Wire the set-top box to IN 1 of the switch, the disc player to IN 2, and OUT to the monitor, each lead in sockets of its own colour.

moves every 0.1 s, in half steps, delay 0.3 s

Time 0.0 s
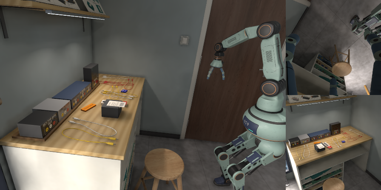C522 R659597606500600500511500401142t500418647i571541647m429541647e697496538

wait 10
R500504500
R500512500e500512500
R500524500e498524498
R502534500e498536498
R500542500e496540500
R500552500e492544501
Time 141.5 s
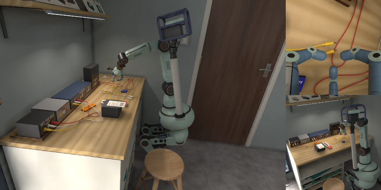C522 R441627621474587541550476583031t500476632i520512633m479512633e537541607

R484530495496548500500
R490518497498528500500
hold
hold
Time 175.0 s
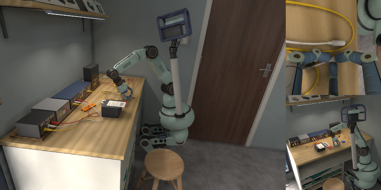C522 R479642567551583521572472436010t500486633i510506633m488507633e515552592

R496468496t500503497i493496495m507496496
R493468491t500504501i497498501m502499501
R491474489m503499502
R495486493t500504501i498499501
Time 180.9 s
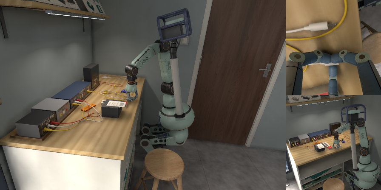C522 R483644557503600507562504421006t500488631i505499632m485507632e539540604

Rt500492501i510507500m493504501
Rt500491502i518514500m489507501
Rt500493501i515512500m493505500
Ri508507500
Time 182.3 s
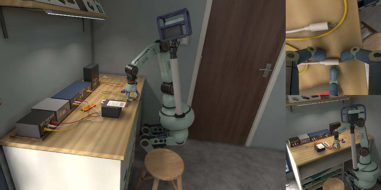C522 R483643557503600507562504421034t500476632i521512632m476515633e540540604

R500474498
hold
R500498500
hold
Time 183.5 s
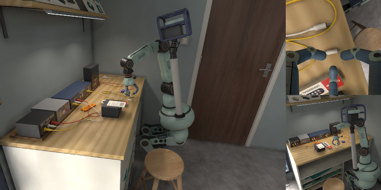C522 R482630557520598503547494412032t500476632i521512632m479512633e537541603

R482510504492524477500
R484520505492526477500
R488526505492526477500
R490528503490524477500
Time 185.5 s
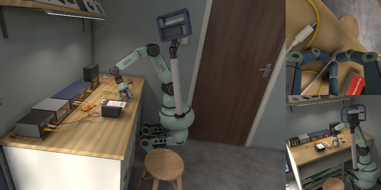C522 R480643557551583476501472404010t500485633i511506633m490506633e519549599

R500480500t500503498i495498497m506497496
R498470498t500502497i495497496m507496495
R494468497t500503497i494496496m508495495
R488470499t500505497
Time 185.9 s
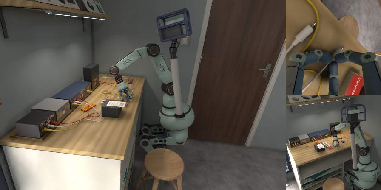C522 R480640557551583476501472404005t500488633i508505631m492506633e520548599

R486474499i496498498m507494495
R492484499t500506497i495498497m508494494
Rt500506496i494497496m509493493
Ri495498497
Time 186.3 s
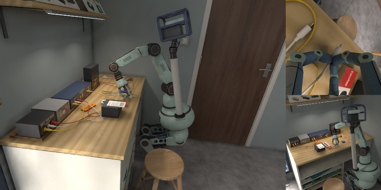C522 R477633556551583476501472404002t500489632i506503630m493506633e521548599

Rt500507496i493497496m511492492
R496498498500504500500t500508495i492497495m511491491
R484488495500522500500t500509494i492496494m512491490
R469478491498542498500i491496493m513490489
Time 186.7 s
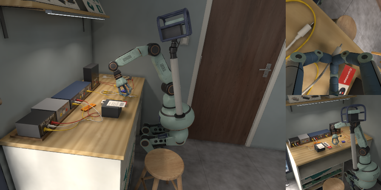C522 R477633556551583476501472404001t500489632i505502630m493506633e521548599

R459474490498558498500t500510493m514490488
R451474488498566498500
R447474485496570498500i490496492m514490487
R447476483494570499500t500512492i488495491m516489485
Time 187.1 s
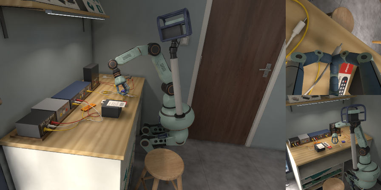C522 R471629554543582462473472408001t500489632i505501630m493506634e522547601

R447478483494570499500i488494490
R447482485496570500500t500512491i487494490m517488484
R445486485496570500500t500513491i486493489m518487483
R447490487496570502500t500513490i486493488m518487482
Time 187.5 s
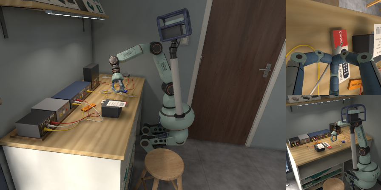C522 R459624550519580443430470435001t500490632i505502630m494506634e527545604

R447498487496570504500
R447504489496570504500
R445510489496570504500
R445514491496568504500
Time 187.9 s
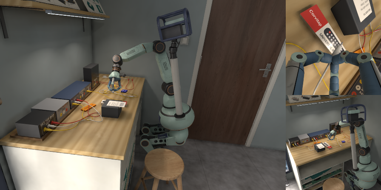C522 R446622547487578439407469480000t500490633i505502630m494506634e533542605

R448516493498564504500
R452518494500560504500
R459516492498552504500
R465512491497542506500
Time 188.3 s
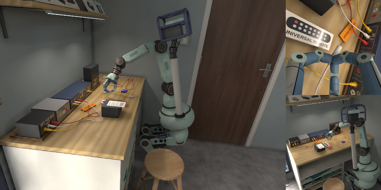C522 R433625546457576452410468529000t500490633i505502630m494506634e534542604

R471510491500536504500
R471512491500536502500
R468514493498540502500t500512492i488494491m516488485
R464512495498544504500t500510493i490495492m514489487
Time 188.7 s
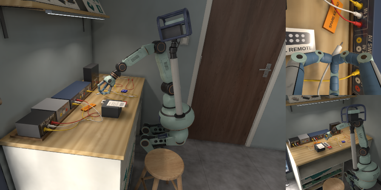C522 R424627545441575468426466558000t500490633i505502630m494506634e531543601

R460512496500546504500i489495492
R454512494499550506500t500512491i487494490m516488484
R450514494499558506500t500513490i486493488m518487482
R454514494499554506500t500514489i485493487m519487481
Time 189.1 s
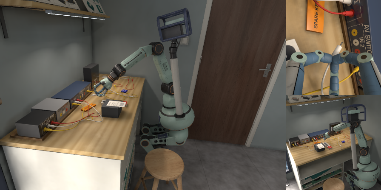C522 R416630544433573488448466578000t500490633i505502630m494506634e524547595

R462510497500542504500
R478506500500526502500
Rt500512491i487494490m516488484
Rt500510493i489495492m514489487
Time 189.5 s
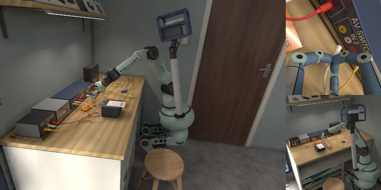C522 R406633544431571515484465592000t500490633i505502630m494506634e514555585

R500500502
R500500502502500500500
R496500502500508498500
R490500503499520492500
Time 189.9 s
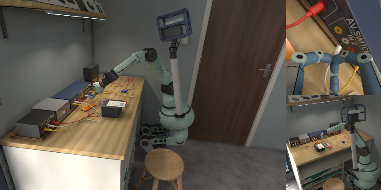C522 R406633544431571516486465593000t500490633i505502631m494506634e512556583

R490500503499518492500
R496500502498508496500
hold
hold
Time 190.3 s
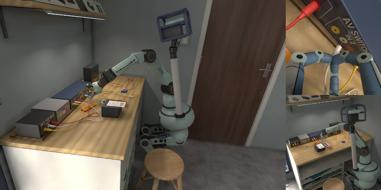C522 R404634545436574523494466594000t500490633i505502631m494506634e510559581

hold
R500502500
R500502498500498502500
R496502500
R490500501
R488500501
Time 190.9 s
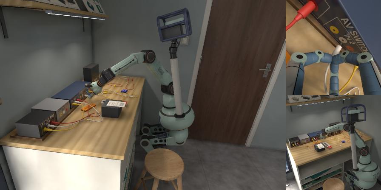C522 R404634545437574523494466594000t500490633i505502631m494506634e510559581

R488500501
hold
Rt500512492i488494491m516488485
Rt500513491i486494489m517487483
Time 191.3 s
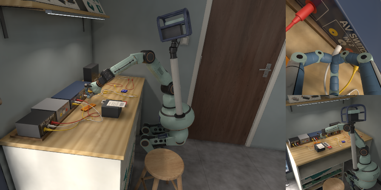C522 R402634545436574522494466594000t500490633i505502630m494506634e508561580

Rt500514489i485493487m519487481
R494500501
R482500502500500498500
R470498503500500496500
R476498502
Rt500514490m519486481
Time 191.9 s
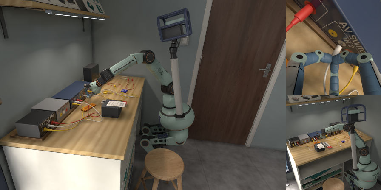C522 R402634545436574522494466594000t500490633i505502630m494506634e508561580

R498500502
R504500502
hold
Rt500512492i487493490m517487483
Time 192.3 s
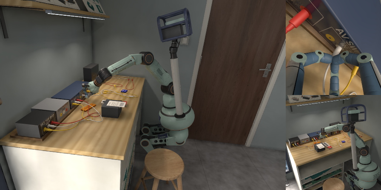C522 R399634545438575522493466594000t500490632i505502630m494507635e507563579

R502500500t500513491i486493488m518486481
Rt500512491i487493489m517487482
Rt500510493i490495492m514488486
Rt500505495i495498495m508492490
R500500500t500495498i506504500m496499495
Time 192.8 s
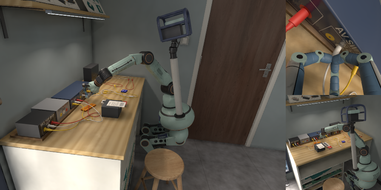C522 R400634545437575522493466594000t500490633i505502631m494507635e507562580

Rt500488501i514509502m488504498
Rt500488501m486505499
hold
Rm495502501
hold
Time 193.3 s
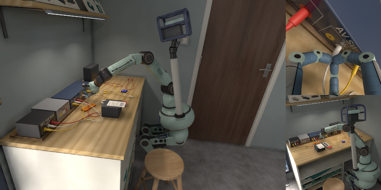C522 R400634545438575522493466594015t500482632i513507631m488508632e507562580

Ri501501500
Ri502501500
R500498500
R502490500
R506480501500496500500i502501501
R521476508498484496500i501501501
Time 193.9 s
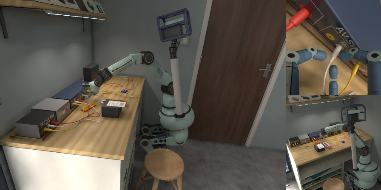C522 R400633545437575522493466594029t500477632i519511632m480511633e507562580

R541478516499468490500i499500500
R560486527499450486500i499500500
R571492533500436482500
R577496535502430480500
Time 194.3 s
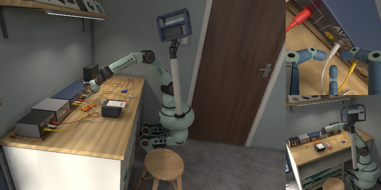C522 R404629546438577514480467592030t500477632i520512633m480511633e512556585

R577498535504428480500
R575498535508430483500
R575498533510428483500
R576500529512428483500
